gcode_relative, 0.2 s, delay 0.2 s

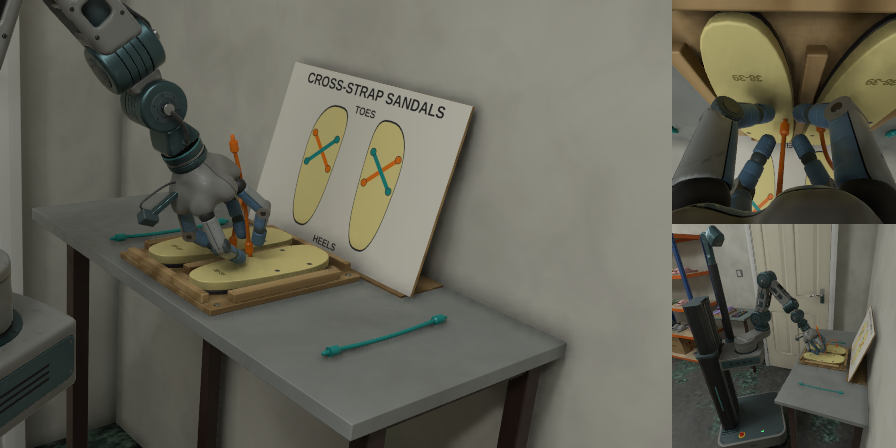R 528 -132 58, 46 -33 -83, 88 31 36, 36, tips 0 -27 158, 27 0 158, 0 28 158, -28 0 157. Base. Camera -614 -606 490, 92 26 -30, 30 -95 10

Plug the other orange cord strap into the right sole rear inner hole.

G91 G1 X-0.9 Y0.6 Z3.2 A0.0 B0.0 C0.0 S35.9
